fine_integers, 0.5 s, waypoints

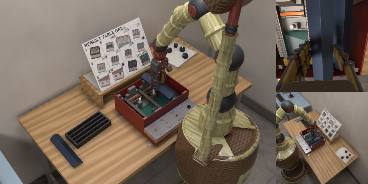R 463 -100 189, 0 -1 -100, -13 -99 1, 55. Base. Camera -389 1013 1503, 48 -53 -70, -74 -67 0
46288,-10046,18880,31244,-2013,-25,5516,0,0,0

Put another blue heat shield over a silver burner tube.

47447,-5761,17925,31325,-2010,-57,4533,2,-3,-1
